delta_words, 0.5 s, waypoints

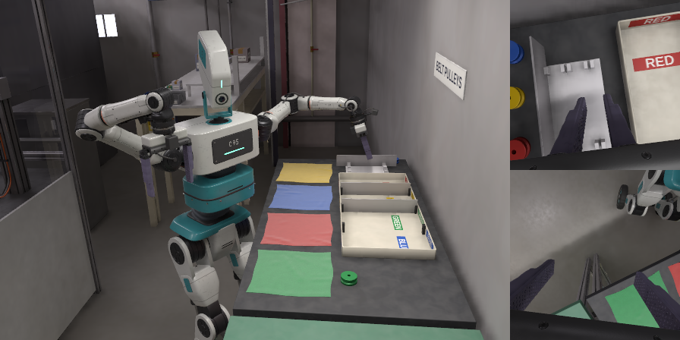R -279 527 1286, 0 100 0, 72 0 70, 128. L 498 742 2065, 30 95 -5, -15 -1 -99, 28. Base. Camera 844, -2 36 93, 100 5 0

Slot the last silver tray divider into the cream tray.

R right 0 L right 13 down 6 away 91 tipaway 0 B500500500
